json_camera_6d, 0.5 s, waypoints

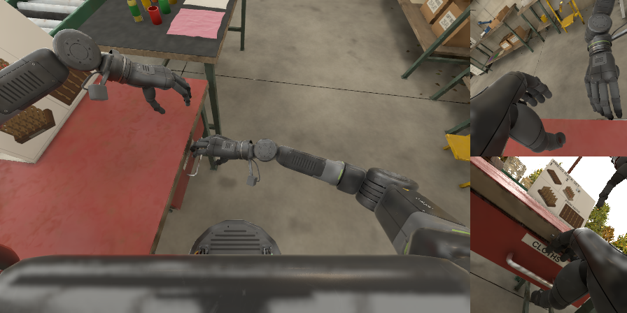R -103 7 638, -58 28 76, -79 -40 -46, 71, tips 15 7 125, 21 87 126, 4 99 124, -12 87 122, -27 89 109. L -176 -148 520, 14 42 90, -93 36 -3, 60, tips 15 -9 124, 21 -84 125, 4 -84 125, -12 -85 121, -28 -87 109. Base. Head 0 57. Camera 1310, 0 -46 -89
{"right": {"position": [-0.103, 0.007, 0.638], "rotation": [-0.179, 0.872, -0.456, -0.792, -0.403, -0.459], "gripper": 0.071, "thumb": [0.015, 0.007, 0.125], "index": [0.021, 0.087, 0.126], "middle": [0.004, 0.099, 0.124], "ring": [-0.012, 0.087, 0.122], "little": [-0.027, 0.089, 0.109]}, "left": {"position": [-0.176, -0.148, 0.520], "rotation": [0.334, 0.834, -0.439, -0.933, 0.359, -0.027], "gripper": 0.060, "thumb": [0.015, -0.009, 0.124], "index": [0.021, -0.084, 0.125], "middle": [0.004, -0.084, 0.125], "ring": [-0.012, -0.085, 0.121], "little": [-0.028, -0.087, 0.109]}, "base": [0.000, 0.000, 0.000], "head": [0.001, 1.002]}

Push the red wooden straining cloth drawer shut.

{"right": {"position": [-0.053, 0.005, 0.602], "rotation": [-0.235, 0.862, -0.449, -0.830, -0.419, -0.369], "gripper": 0.070, "thumb": [0.015, 0.004, 0.124], "index": [0.021, 0.089, 0.125], "middle": [0.004, 0.089, 0.125], "ring": [-0.012, 0.090, 0.122], "little": [-0.028, 0.092, 0.108]}, "left": {"position": [-0.176, -0.148, 0.521], "rotation": [0.321, 0.841, -0.436, -0.938, 0.345, -0.027], "gripper": 0.060, "thumb": [0.015, -0.010, 0.124], "index": [0.021, -0.084, 0.125], "middle": [0.004, -0.084, 0.125], "ring": [-0.012, -0.085, 0.121], "little": [-0.028, -0.087, 0.109]}, "base": [0.000, 0.000, 0.000], "head": [0.004, 1.001]}
